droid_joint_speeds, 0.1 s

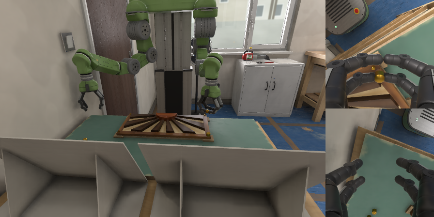R joints 31 -23 86 51 119 150 -24, 420 -398 94, 0 1 -100, -37 93 1, 58, tips 18 -37 146, 18 37 147, -18 36 146, -18 -37 147. L joints 5 -46 83 75 122 146 -6, 386 219 58, 0 -1 -100, 55 84 0, 0, tips 18 13 127, 18 -3 125, -18 -14 130, -18 14 130. Torso joints 693. Base. Camera 1261 111 472, -90 -14 -41, -13 99 -4

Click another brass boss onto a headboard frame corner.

[0.00, 0.00, 0.00, 0.00, 0.00, 0.00, 0.00, 0.54, 0.000, 0.000, 0.000, 0.000, 0.000, 0.000, 0.000, 0.000, 0.000, 0.000, 0.000, 0.000, -0.09, -0.01, -0.18, 0.14, 0.09, -0.11, 0.17, 1.00, 0.000, 0.000, 0.000, 0.000, 0.000, 0.000, 0.000, 0.000, 0.000, 0.000, 0.000, 0.000, 0.000, 0.000, 0.000, 0.00]
